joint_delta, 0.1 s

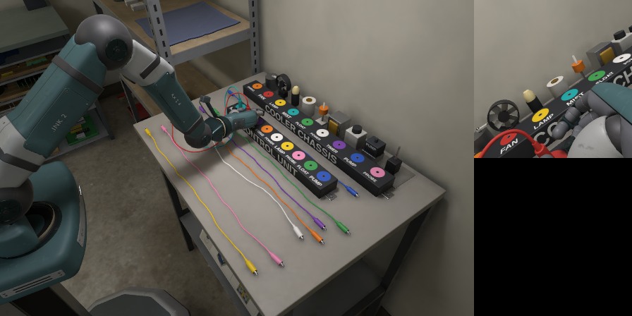R joints -21 52 108 -53 80, 675 277 910, 47 82 -33, 86 -51 -3, 11, tips 17 28 107, 17 66 108, 7 43 74. Torso joints 624. Base. Camera 349 -540 1537, 23 69 -69, 92 -38 -8

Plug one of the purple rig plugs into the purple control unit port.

R523427562521460500t500501499i500500500m500501501 B500500500
